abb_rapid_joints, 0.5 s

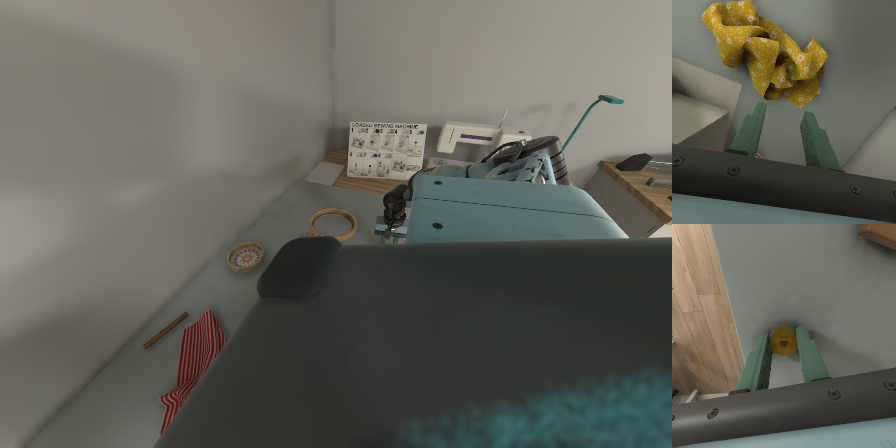R joints 105 119 -122 98 -93 53 -119, 125 -669 17, 0 0 -100, 99 14 0, 27. L joints 136 59 -118 126 97 -78 -17, 391 267 217, 1 0 -100, 99 16 0, 38. Torso joints 456. Base. Head -70 40. Camera 112 -80 601, 26 -72 -65, -94 -34 0
T_ROB_R: MoveAbsJ [105.2,119.2,-122.1,98.1,-92.5,53.3,-119.4], vmax, fine, tool0;
T_ROB_R: g_MoveTo 27.2;
T_ROB_L: MoveAbsJ [136.5,58.9,-118.2,126.3,97.2,-77.6,-17.2], vmax, fine, tool0;
T_ROB_L: g_MoveTo 38.3;
Set_torso [455.6];
Set_base [0.0,0.0,0.0];
Set_head [-70.4,40.3];

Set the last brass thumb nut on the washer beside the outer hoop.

T_ROB_R: MoveAbsJ [104.2,121.9,-116.5,101.2,-92.8,58.3,-122.0], vmax, fine, tool0;
T_ROB_R: g_MoveTo 13.7;
T_ROB_L: MoveAbsJ [136.2,58.9,-118.3,126.3,97.1,-77.4,-17.2], vmax, fine, tool0;
Set_torso [456.7];
Set_base [0.1,-0.1,0.0];
Set_head [-70.2,40.3];
